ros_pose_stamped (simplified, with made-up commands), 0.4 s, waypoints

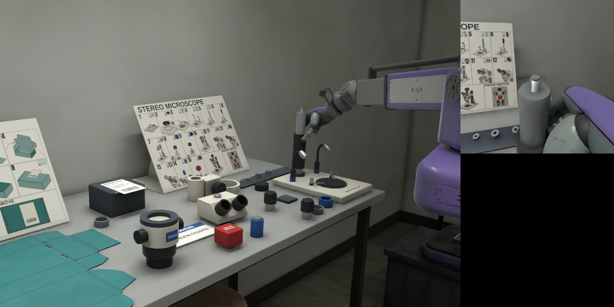R 660 -433 163, 35 44 -83, 76 -65 -2, 37, tips 14 18 122, 23 70 123, 6 70 123, -8 29 64, -17 31 56. Base. Camera -48 1162 530, 51 -82 -24, -85 -53 3
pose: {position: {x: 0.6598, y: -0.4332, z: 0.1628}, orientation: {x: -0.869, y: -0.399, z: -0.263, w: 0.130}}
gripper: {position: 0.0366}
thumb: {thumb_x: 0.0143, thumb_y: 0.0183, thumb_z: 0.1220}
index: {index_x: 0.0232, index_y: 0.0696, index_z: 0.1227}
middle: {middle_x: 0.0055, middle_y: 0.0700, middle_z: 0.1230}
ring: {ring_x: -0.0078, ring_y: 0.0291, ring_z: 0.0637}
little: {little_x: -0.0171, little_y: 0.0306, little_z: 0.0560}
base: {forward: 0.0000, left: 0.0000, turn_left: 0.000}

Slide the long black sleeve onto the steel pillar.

pose: {position: {x: 0.6604, y: -0.4328, z: 0.1443}, orientation: {x: -0.870, y: -0.398, z: -0.262, w: 0.129}}
gripper: {position: 0.0220}
thumb: {thumb_x: 0.0171, thumb_y: 0.0415, thumb_z: 0.1150}
index: {index_x: 0.0218, index_y: 0.0570, index_z: 0.1199}
middle: {middle_x: 0.0054, middle_y: 0.0584, middle_z: 0.1186}
ring: {ring_x: -0.0080, ring_y: 0.0294, ring_z: 0.0624}
little: {little_x: -0.0166, little_y: 0.0306, little_z: 0.0567}
base: {forward: -0.0001, left: 0.0001, turn_left: 0.000}
